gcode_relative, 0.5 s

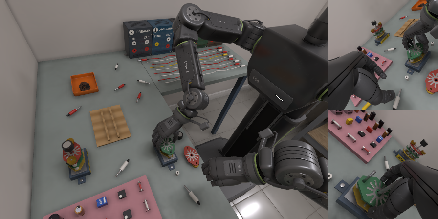R 549 -2 76, 2 4 -100, 100 3 2, 53, tips 13 6 105, 18 71 105, 4 71 106, -11 68 102, -23 67 92. L 499 172 174, -10 -22 -97, -90 43 0, 16, tips 13 -19 105, 12 -59 106, 6 -36 62, -8 -34 55, -18 -33 50. Base. Camera 738 275 619, -34 -59 -73, -91 41 9

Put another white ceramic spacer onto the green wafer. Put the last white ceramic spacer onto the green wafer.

T1 G91 G1 X-1.5 Y-10.9 Z41.3 A0.0 B0.0 C0.8 S61.2
T1 M100 (thumb) 0.0 -1.4 0.0
T1 M100 (index) 0.0 2.0 0.0
T1 M100 (middle) 0.0 2.3 0.0
T1 M100 (ring) 0.0 5.8 0.0
T1 M100 (little) 0.0 7.5 -1.0
T2 G91 G1 X17.9 Y-19.9 Z-23.1 A-1.0 B0.4 C0.0 S15.6
